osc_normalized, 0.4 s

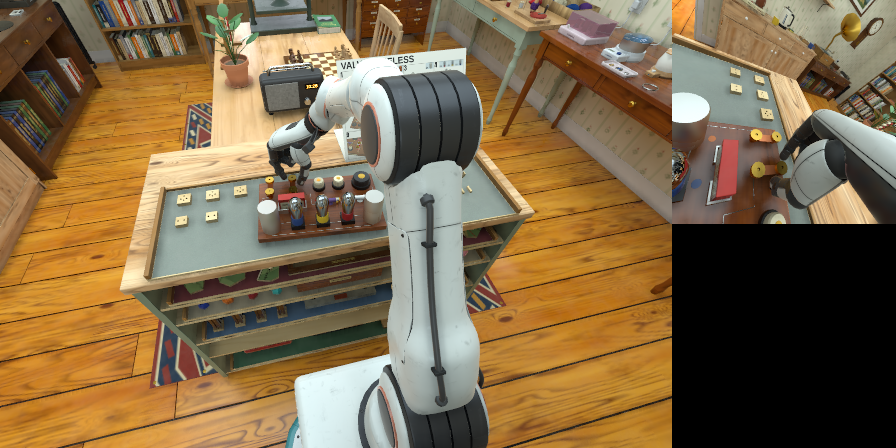R 705 110 60, 0 0 -100, 62 78 0, 18, tips 21 39 176, 22 95 178, 9 62 103, -14 58 93, -31 56 84. Base. Camera 17 139 673, 62 -14 -77, -23 -97 0

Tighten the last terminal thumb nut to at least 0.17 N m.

[-0.006, -0.009, 0.098, 0.000, 0.002, 0.043, 0.74, 0.000, 0.000, 0.000, 0.000, 0.000, 0.000, 0.001, -0.001, 0.007, 0.000, 0.000, 0.000, 0.000, 0.000, 0.000, 0.000, 0.000, 0.000]
